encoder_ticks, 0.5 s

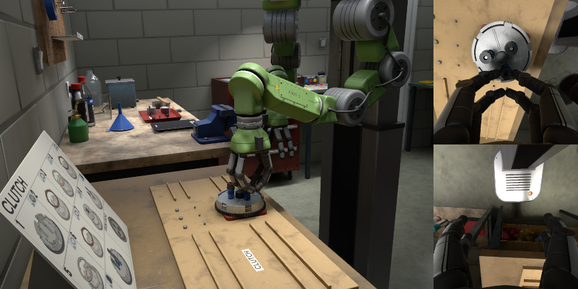R joints -48 -51 19 146 117 151 75, 149 -121 56, 0 0 -100, 0 100 0, 126, tips 18 -74 147, 18 74 147, -18 74 147, -18 -74 147. L joints 4 -34 82 65 61 -149 60, 427 224 89, 0 0 -100, -100 -6 0, 17, tips 20 17 146, 18 -17 147, -18 -7 144, -18 7 143. Torso joints 736. Base. Camera 819 993 430, -36 -90 -26, -92 38 -4
1498,1463,2268,3711,3378,3772,2904,126,18,-74,147,18,74,147,-18,74,147,-18,-74,147,2097,1656,2979,2792,2736,358,2729,17,20,17,146,18,-17,147,-18,-7,144,-18,7,143,736,0,0,2048

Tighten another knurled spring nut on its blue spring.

1498,1463,2268,3711,3378,3772,2904,126,18,-74,147,18,74,147,-18,74,147,-18,-74,147,2097,1656,2979,2792,2737,358,2728,27,18,21,147,18,-21,146,-18,-21,146,-18,20,146,736,0,0,2048
